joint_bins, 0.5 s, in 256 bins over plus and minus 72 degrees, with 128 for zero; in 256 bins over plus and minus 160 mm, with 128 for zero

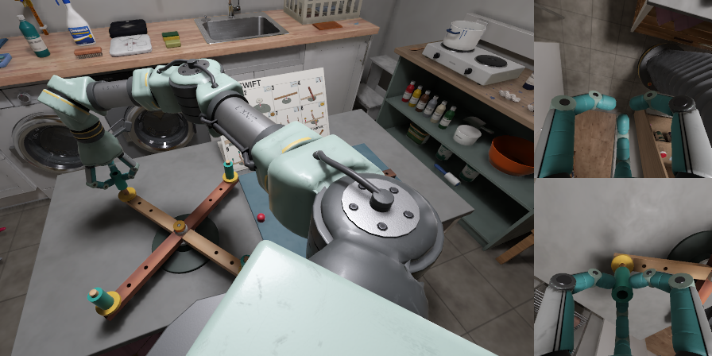R joints 87 31 -96 60 -119 97 25, 635 -277 132, 3 -1 -100, -90 43 -3, 21, tips 0 -20 132, 16 8 132, -16 8 131. L joints 120 65 -105 123 -111 114 -69, 381 319 295, 0 0 -100, 3 -100 0, 22, tips 0 19 133, 17 -10 133, -16 -9 133. Torso joints 449. Base. Head -61 47. Camera 66 -69 635, 33 -59 -73, -87 -49 0

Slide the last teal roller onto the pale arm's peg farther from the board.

126 128 128 127 128 125 129 12 128 128 128 128 128 128 128 128 128 128 128 128 128 128 128 128 40 128 128 128 128 128 128 128 128 128 128 128 128 128 128 128
